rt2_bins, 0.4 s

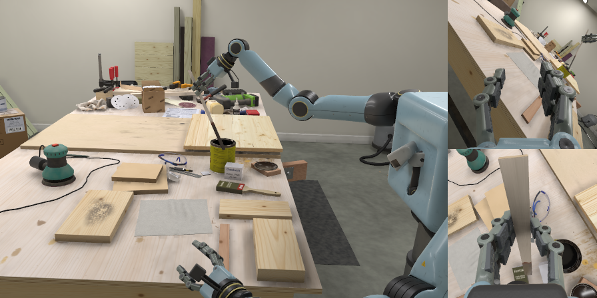R 724 -541 347, 66 -14 -74, -39 -90 -18, 21. L 673 254 131, 58 -82 -2, -62 -45 65, 50. Camera 605 1017 660, 1 -94 -33, -100 -2 3

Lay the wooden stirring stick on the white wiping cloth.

0 126 160 105 157 143 80 226 128 128 128 128 128 128 133
